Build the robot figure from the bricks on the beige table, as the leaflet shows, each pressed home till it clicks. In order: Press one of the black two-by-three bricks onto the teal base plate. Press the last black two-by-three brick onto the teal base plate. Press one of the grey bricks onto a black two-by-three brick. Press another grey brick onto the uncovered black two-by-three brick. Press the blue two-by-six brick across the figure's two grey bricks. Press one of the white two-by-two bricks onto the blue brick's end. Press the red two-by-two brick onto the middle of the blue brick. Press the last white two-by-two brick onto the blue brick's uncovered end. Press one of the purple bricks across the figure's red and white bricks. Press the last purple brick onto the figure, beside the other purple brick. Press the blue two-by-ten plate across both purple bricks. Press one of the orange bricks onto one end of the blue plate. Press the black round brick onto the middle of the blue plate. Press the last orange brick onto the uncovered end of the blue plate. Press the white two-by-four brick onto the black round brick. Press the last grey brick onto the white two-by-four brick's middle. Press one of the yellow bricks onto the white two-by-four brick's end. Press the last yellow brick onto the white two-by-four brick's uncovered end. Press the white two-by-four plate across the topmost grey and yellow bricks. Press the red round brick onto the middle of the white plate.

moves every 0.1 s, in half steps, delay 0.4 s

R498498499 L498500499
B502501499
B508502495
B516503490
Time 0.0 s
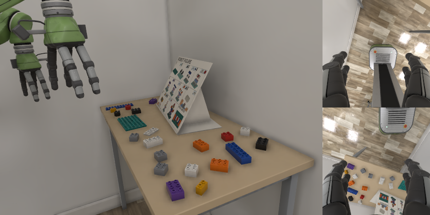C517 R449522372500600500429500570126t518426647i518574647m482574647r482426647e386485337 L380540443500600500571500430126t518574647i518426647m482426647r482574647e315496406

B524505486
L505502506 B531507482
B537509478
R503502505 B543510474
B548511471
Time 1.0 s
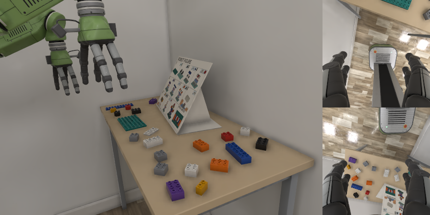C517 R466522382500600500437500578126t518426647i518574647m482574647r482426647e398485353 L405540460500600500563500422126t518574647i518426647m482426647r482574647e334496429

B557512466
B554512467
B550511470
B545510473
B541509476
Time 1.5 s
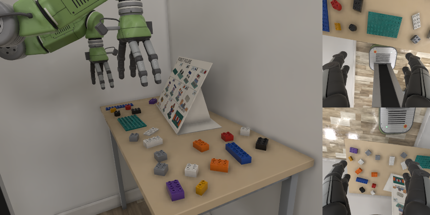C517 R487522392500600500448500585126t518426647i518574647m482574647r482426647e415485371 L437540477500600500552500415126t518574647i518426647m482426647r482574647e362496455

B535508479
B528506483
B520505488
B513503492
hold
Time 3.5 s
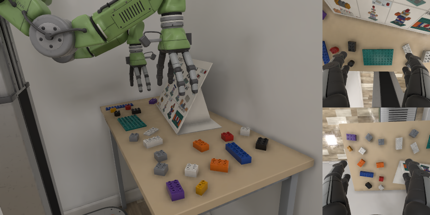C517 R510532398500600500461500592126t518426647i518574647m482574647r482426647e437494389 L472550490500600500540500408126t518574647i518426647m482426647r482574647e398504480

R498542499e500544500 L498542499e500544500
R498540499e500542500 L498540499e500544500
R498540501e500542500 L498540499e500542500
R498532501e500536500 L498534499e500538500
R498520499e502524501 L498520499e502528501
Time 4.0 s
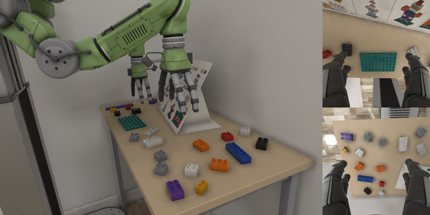C517 R510545398500600500461500592126t518426647i518574647m482574647r482426647e438506389 L472563490500600500540500408126t518574647i518426647m482426647r482574647e398516480

hold
hold
hold
hold
Rt500501500i500499500m500499500r500501500 L498500501t500499500i500501500m500501500r500499500
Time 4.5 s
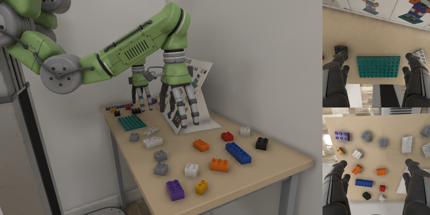C517 R510553398500600500460500592126t518426647i518574647m482574647r482426647e438516389 L472571489500600500540500408126t518574647i518426647m482426647r482574647e398527480

Rt500507500i500494500m500494500r500506500 L497500503t500493500i500507500m500507500r500493500
Rt500512500i500488500m500488500r500512500 L496500507t500488500i500512500m500512500r500488500
Rt500511500i500489500m500489500r500511500 L495500509500502500500t500489500i500511500m500511500r500489500
Rt500509499i500490499m500490499r500510499 L492500512t500491500i500511500m500511500r500489500
Rt500506500i500489500m500489500r500511500 L491500516500502500500t500494500i500511500m500511500r500489500
Rt500505500i500489500m500489500r500511500 L490500518t500495500i500511500m500511500r500489500
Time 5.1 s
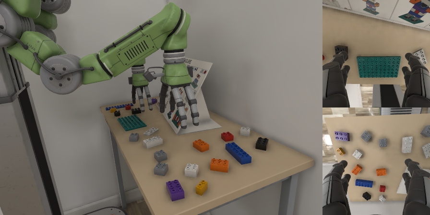C517 R510553398500600500461500592126t518429647i518571647m482571647r482429647e438516389 L472571490500600500540500408126t518572647i518428647m482428647r482572647e398527480

Rt500505500i500488500m500488500r500512500 L489500522500502500500t500495500i500511500m500511500r500489500
Rt500507500i500489500m500489500r500511500 L488500526500504500500t500493500i500511500m500511500r500489500
Rt500508500i500489500m500489500r500511500 L488502528502504501500t500492500i500511500m500511500r500489500
Rt500508500i500488500m500488500r500512500 L487502530502504501500t500492500i500512500m500512500r500488500
Rt500509500i500490500m500490500r500510500 L486500531500504500500t500492500i500510500m500510500r500490500
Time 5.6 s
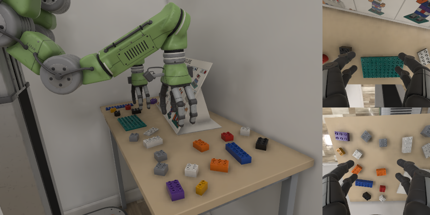C517 R510553398500600500461500592094t518443647i518553647m482553647r482447647e438516389 L470571494500600499538499408094t518557647i518447647m482447647r482553647e397527480

Rt500509500i500495500m500495500r500505500 L484500533500504500500t500491500i500505500m500505500r500495500
Rt500509500i500497500m500497500r500503500 L485502531500504500500t500491500i500504500m500504500r500496500
Rt500501500i500498500m500498500r500502500 L486504531502504501500t500498500i500502500m500502500r500498500
Rt500508499i500484497m500484497r500516497 L487504530502504499500t500492499i500516497m500516497r500484497
Rt500502500i500499500m500499500r500501500 L488506526501504498500t500497500i500501500m500501500r500499500
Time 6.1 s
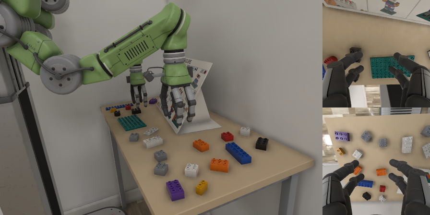C517 R510553398500600500461500592065t518455647i518536647m482536647r482464647e438516389 L467571502500600499535500406066t518545647i518463647m482463647r482537647e396526479

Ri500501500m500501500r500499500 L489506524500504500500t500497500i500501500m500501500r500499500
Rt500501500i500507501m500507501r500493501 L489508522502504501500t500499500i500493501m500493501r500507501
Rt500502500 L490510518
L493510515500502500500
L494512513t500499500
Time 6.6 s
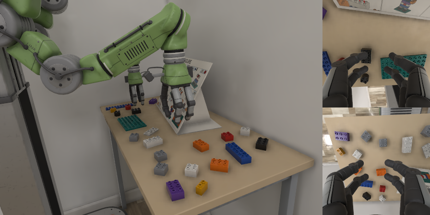C517 R510553398500600500461500592044t518466646i518526646m482526646r482474646e438516389 L464573510500600499531499405044t518534647i518474646m482474646r482526646e395526479

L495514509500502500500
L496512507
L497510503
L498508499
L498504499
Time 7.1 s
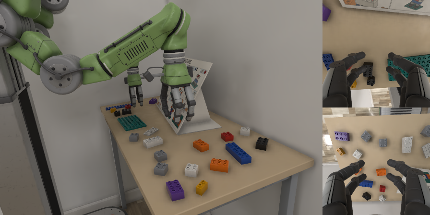C517 R510553398500600500461500592050t518467647i518532647m482532647r482468647e438516389 L462576515500600499528499404050t518533647i518468647m482468647r482532647e395526479

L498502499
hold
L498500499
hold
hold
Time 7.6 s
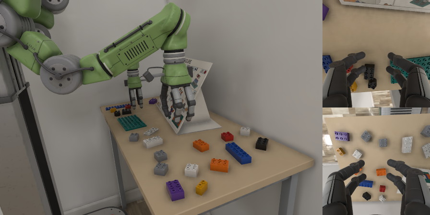C517 R510553398500600500461500592050t518467647i518533647m482533647r482467647e438516389 L461578516500600499528500404050t518533647i518467647m482467647r482533647e395527479

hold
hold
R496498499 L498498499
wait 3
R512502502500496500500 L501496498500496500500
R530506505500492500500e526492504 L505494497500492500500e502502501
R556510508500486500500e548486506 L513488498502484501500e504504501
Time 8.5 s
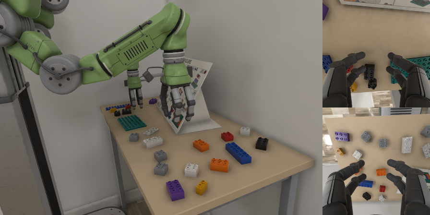C517 R509553398500600500461500592050t518467647i518533647m482533647r482467647e437516389 L461579516500600500528500404050t518533647i518467647m482467647r482533647e395527478

R580514513500482500500e572494509 L520482496502476501500
R595516516501478498500e586498511 L525480495500472500500
R602516516501476498500 L529478494498470499500
R604516516501476498500 L527478493500468500500
R604516516501474496500 L525480495500470500500
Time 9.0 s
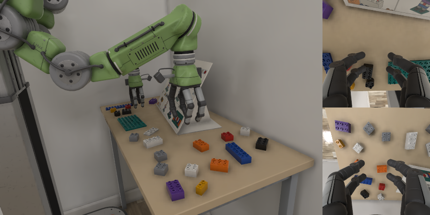C517 R518555400499600500453500588050t518467647i518533647m482533647r482467647e444515390 L463577515500600501537500407050t518533647i518467647m482467647r482533647e396527479

R602516516501474496500 L520486496500476500500
R602518516501476496500 L516490496500482500500
R600522515501476496500 L511498497500490500500
R593528515502476494500 L509506498
R578532513502480494500
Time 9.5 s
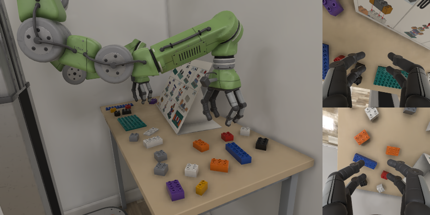C517 R547560404498600500434499575050t518467647i518533647m482533647r482467647e470513394 L471571514500600500561501421050t518533647i518467647m482467647r482533647e402527482

R562536510501482496500
R546540507501484496500
R532542505501486496500
R518538503
R506528500499496496500
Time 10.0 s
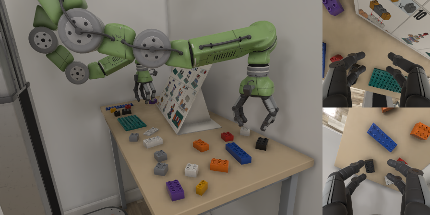C517 R571569408498600500420499560050t518467647i518533647m482533647r482467647e494505397 L474572513499600501566501425050t518533647i518467647m482467647r482533647e405527483

R500514500
hold
hold
hold
R500514500t500505500i500495500m500495500r500505500 L496500501500494500500
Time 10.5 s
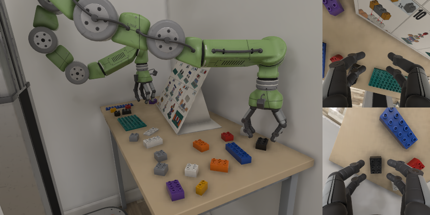C517 R578579409499600500415500553050t518467647i518533647m482533647r482467647e503500399 L474572513500600501566501425050t518533647i518467647m482467647r482533647e405527483

R502528501 L494500500500488500500
R499526502t500505500i500495500m500495500r500505500 L491498502500480500500
R498518501502500499500t500505500i500495500m500495500r500505500 L487498502500470500500
Rt500505500i500495500m500495500r500505500 L485500502501464498500
Rt500505500i500495500m500495500r500505500 L483500501501464498500
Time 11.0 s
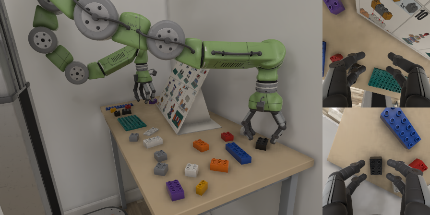C517 R578581409500600500415500553045t518469647i518531647m482531647r482469647e503501399 L473572513499600501568501427050t518533647i518467647m482467647r482533647e405528483

Rt500505500i500495500m500495500r500505500 L482498503500462500500
Rt500505500i500495500m500495500r500505500 L484500504500462500500
R498498499t500501500i500499500m500499500r500501500 L485500502500462500500
Rt500513495i500480493m500480493r500519493 L485500502500462500500
R498496499t500526488i500463481m500463481r500537481 L485500502500462500500
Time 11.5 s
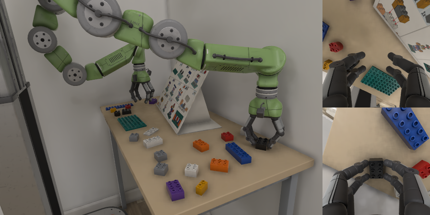C517 R578585410500600501415500553031t518477647i518523647m482523647r482477647e505500399 L470572514500600501587500450050t518533647i518467647m482467647r482533647e402529482

R496488501t500534480i500453469m500453469r500547469 L485498502500462500500
R491472502498502499500t500533481i500454470m500454470r500546470 L485498502500462500500
R480462503498504499500m500455471r500545471 L483500501500462500500
R455462510500506500500t500532482 L482500503500462500500
R428468516500510500500 L484500504500462500500
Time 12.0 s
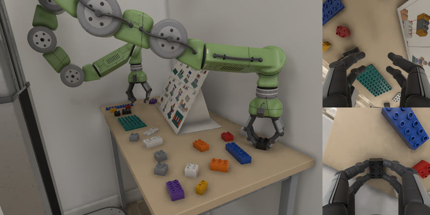C517 R579584410500600501415500553025t518480646i518521646m482521646r482479646e505500399 L466572514500600501599500485050t518533647i518467647m482467647r482533647e400530481

R406478520499512502500 L483500501498462499500
R393486522499512502500 L483500501500462500500
R388492525501512502500 L485500502500462500500
R390496526501512502500 L485500502500464500500
R390496526499512504500 L485500502500464500500
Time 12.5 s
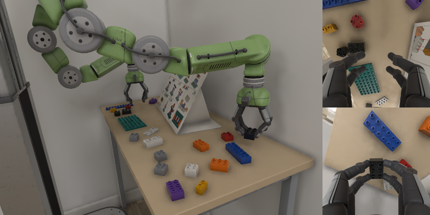C517 R570576412501600500418501557024t518481645i518521646m482521646r482480646e492509399 L463572515500600500598500518050t518533647i518467647m482467647r482533647e397531480

R390496526499514504500 L485500502500462500500
R389496527499514502500 L485500502500462500500
R391498530499512502500 L485502502500462500500
R391498536501512502500 L485502502500462500500
R394498541501514502500 L485500502500462500500
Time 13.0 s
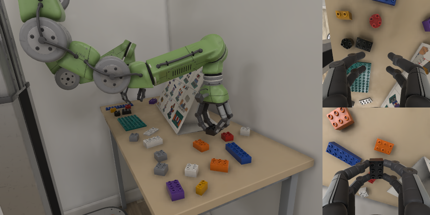C517 R540574418501600500425501566024t518481645i518521646m482521646r482480646e466520397 L459572515500600500586500552050t518533647i518467647m482467647r482533647e395532478

R398498549501514504500 L485502502500462500500
R402500554499512504500 L485502502500462500500
R407500560499512502500 L485504500500462500500
R412502563501512502500 L487504500500462500500
R415502568501512502500 L487504502500464500500
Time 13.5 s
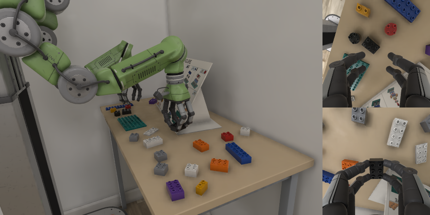C517 R511572427502600500434501575024t518481645i518521646m482521646r482480645e443524392 L455572516500600500561500579050t518533647i518467647m482467647r482533647e393533477

R419502576501512502500 L485504502500464500500
R422502581501514502500 L487504500500462500500
R423504583501514502500 L487506500500462500500
R425506584502512501500 L487508500500462500500
R430510579502512501500 L487508500500462500500
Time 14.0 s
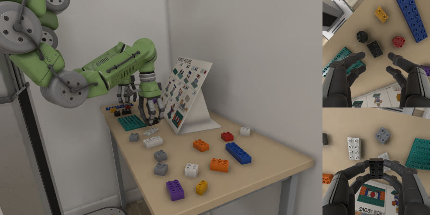C517 R484572446501600499444501583024t518481645i518521646m482521646r482480645e435526388 L451573517500600500526500597050t518533647i518467647m482467647r482533647e390534475

R441520564501510502500 L491508502500466500500
R455528547503508503500 L494510500500472500500
R473530527 L494512498500482500500
R488526511502502501500 L496514499500492500500
R497518503 L499510498
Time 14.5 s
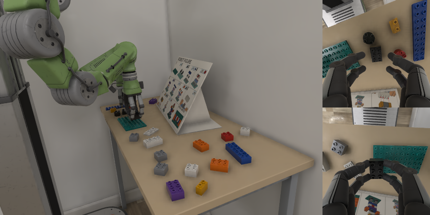C517 R466574466501600499454501589024t518481645i518521646m482521646r482480645e439528396 L448575517501600500493500600050t518533647i518467647m482467647r482533647e388535473

R500510500
hold
R499502498
hold
hold
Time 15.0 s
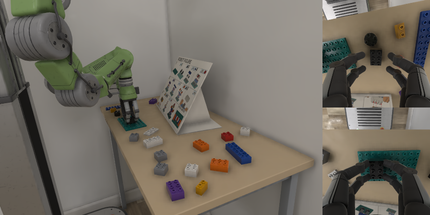C517 R460581473501600500457501590024t518481645i518521646m482521646r482480645e439531400 L447579517500600500478500598050t518533647i518467647m482467647r482533647e387535472

R500498500
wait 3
R500500500502500501500
hold
R501500498502498501500
R499502498
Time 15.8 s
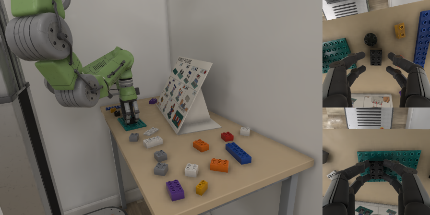C517 R460582473500600500457500590024t518481645i518521646m482521646r482480645e439531400 L447579517500600500478500598050t518533647i518467647m482467647r482533647e387535472

R499504498
R498506499
R498512499
R499514498
R499520496
